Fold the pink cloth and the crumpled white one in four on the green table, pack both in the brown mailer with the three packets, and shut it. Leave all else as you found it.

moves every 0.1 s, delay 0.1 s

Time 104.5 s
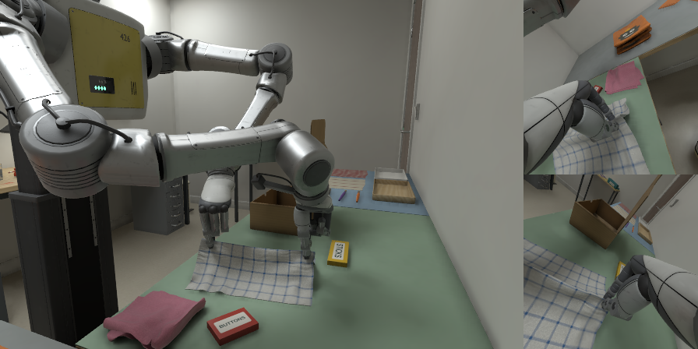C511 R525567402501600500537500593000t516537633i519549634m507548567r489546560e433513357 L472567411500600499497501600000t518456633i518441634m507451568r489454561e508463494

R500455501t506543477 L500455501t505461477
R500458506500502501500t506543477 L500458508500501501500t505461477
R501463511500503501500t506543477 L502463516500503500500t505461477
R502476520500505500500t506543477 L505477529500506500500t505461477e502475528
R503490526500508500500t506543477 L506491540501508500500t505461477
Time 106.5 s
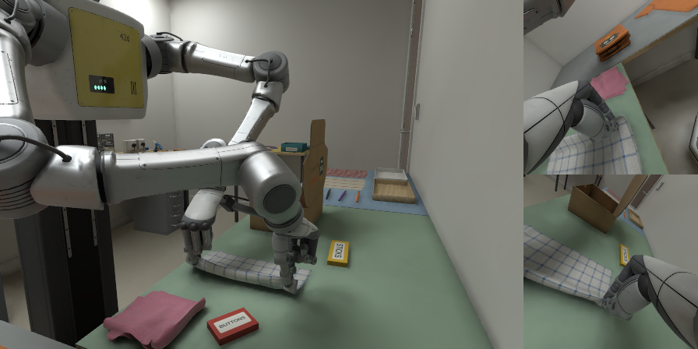C511 R514578384500600501554499584000t516537633i519549634m507548567r489546560e418517347 L464578403500600500515500599000t518456633i518441634m507451568r489454561e505470487

R497502494t506543477 L496502495t505461477e497503494
Rt506543477 Lt505461477e500502501
Rt506543477 Lt505461477
Rt506543477 Lt505461477
Rt506543478 Lt505461477
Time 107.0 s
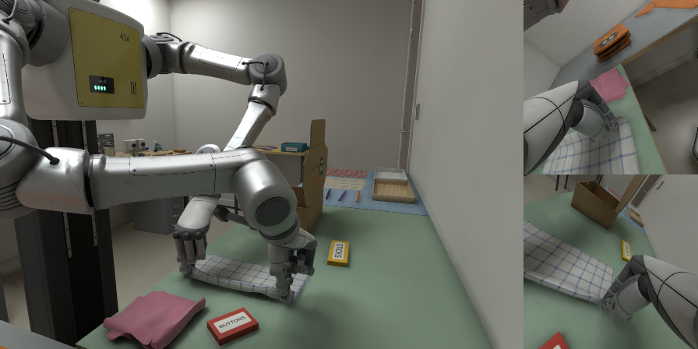C511 R513579381500600500554500584000t516537633i519549634m507548567r489546560e416517346 L463580400500600500515500599000t518456633i518441634m507451568r489454561e503473481

Rt504537482i507468478m500500502r500500501 Lt504467482i507531482m500501501r500500501
Rt501515495i502493495m500499506r500498505 Lt500492495i502509495m500499504r500502505
Rt497488501i497527503m500501508r500500507 Lt496519501i499484501m499501509r500502508
Rt497480501i497532502m500499510r500498509 Lt496527502i499476502m499501510r500500507
Rt496476501i495535500r500498507 Lt495529502i498473503r500501506
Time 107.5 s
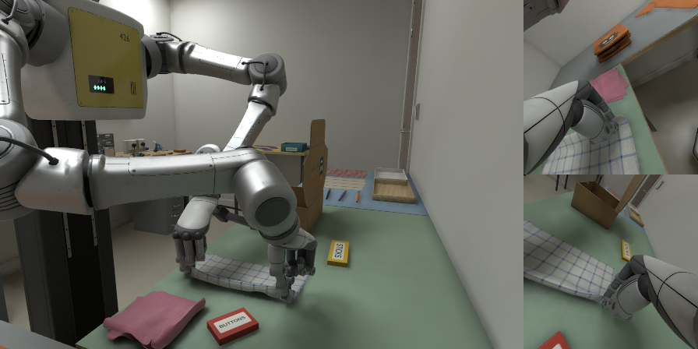C511 R513579381500600500554500584004t516535633i519561635m507548574r489545566e416517346 L463580400500600500515500599002t517462633i518435633m507452574r489456567e503473481

Rt498487500i498516499m500500502r500498504 Lt498514501i499487501m500501504
Rt500497500i500504500m500500502 Lm500500502
Lt500499500i500501500
Ri500498500
hold
hold
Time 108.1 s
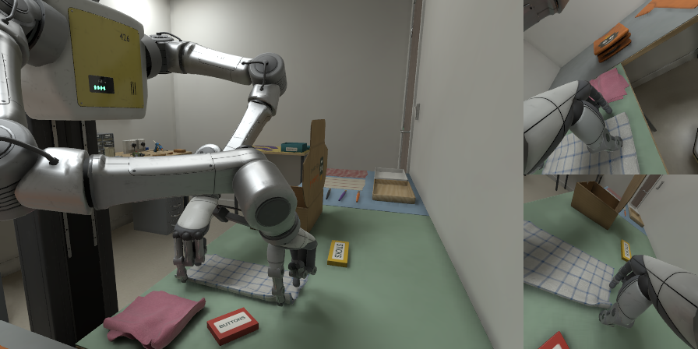C511 R513580381500600500554500584032t513518634i516584636m507547580r489543571e416517346 L463580400500600500515500599032t513483634i516416636m506453580r489457571e503473482

hold
R498486502500501500500 L501486501500499500500
R497465502500503500500 L503465502500497501500
R493462503501507501500 L507462504499493502500
R489475505503512502500 L513475507499487503500
R487488506504516502500 L517489508498484504500
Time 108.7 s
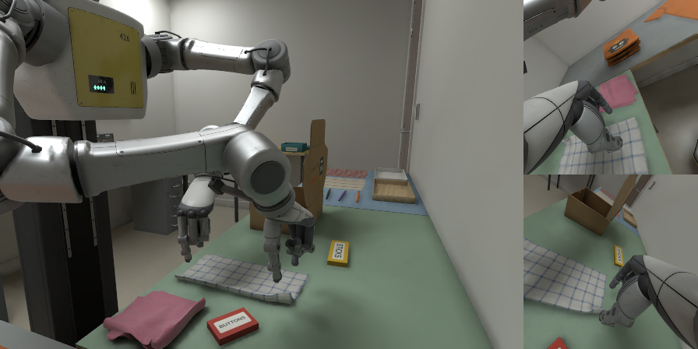C511 R511568381499600502561499579031t513518634i516584635m507547581r489543571e414515342 L465568401498600499507501600032t513482634i516416636m506453580r489457571e505463483

R486495506504517502500 L519496508498483504500e505506520
R486499506504517502500 L519499508498483504500
R485500505504516502500 L518499507498483504500
R485500506504516502500 L517500508499483504500
R486499506504516502500 L518499508499484503500
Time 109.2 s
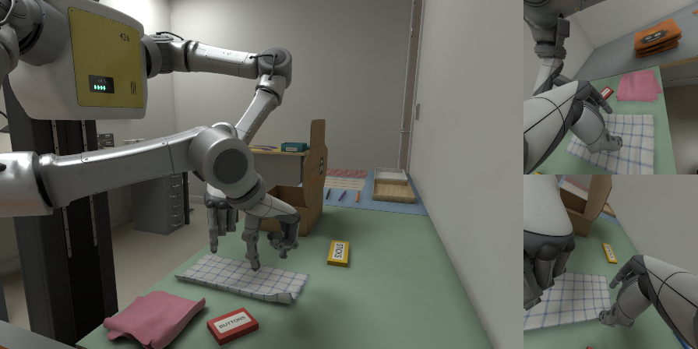C511 R504566384497599510583496556031t513518634i516584635m507547581r489543571e402521342 L475566404491599494474504597032t513482634i516416636m506453580r489457571e508466495

R486499506504516502500 L518499508498484503500
R486499506504516502500 L518499508498483504500e501509516
R486500506503516502500 L517500508498483504500e500509513
R485500506503517502500 L517500508498483503500e500508514
R485499506504517502500 L517499508498483503500
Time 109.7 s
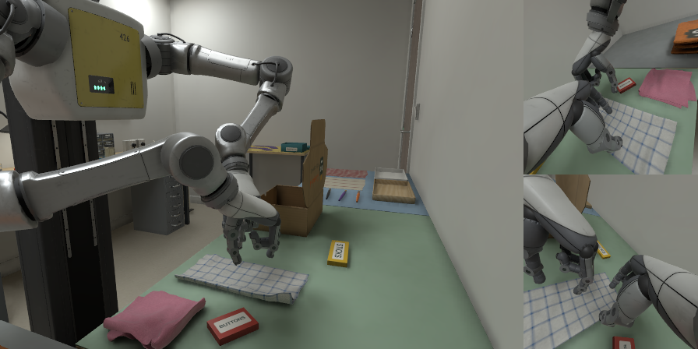C511 R496566387498598518596497527031t513518634i516584635m507547581r489543571e390530347 L485566408486598487445503584032t513482634i516416636m506453580r489457571e509471504

R485500506504516502500 L518499508499483504500
R486500506503516502500 L517499508499483504500
R486499506503516502500 L517499508498483503500
R489499505502512501500 L513500506498488502500
L505500503499495501500
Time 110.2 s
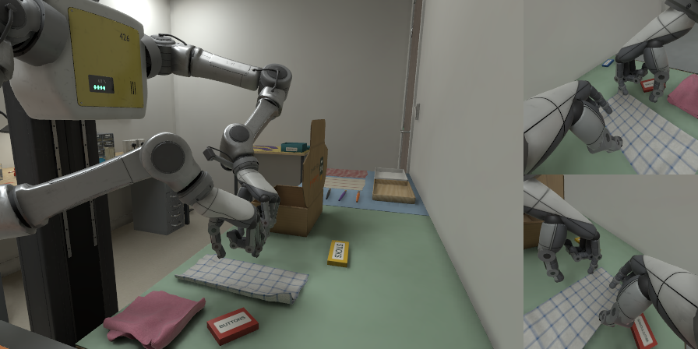C511 R489565390501597525600499499031t513518634i516584635m507547581r489543571e380539357 L494566412484597480423500564032t513482634i516416636m506453580r489457571e508475512

L500499500500499500500
L499499500
hold
R498508500500500500500 L498508500e499504496
R496522500500502500500 L498522500500502500500e496515495
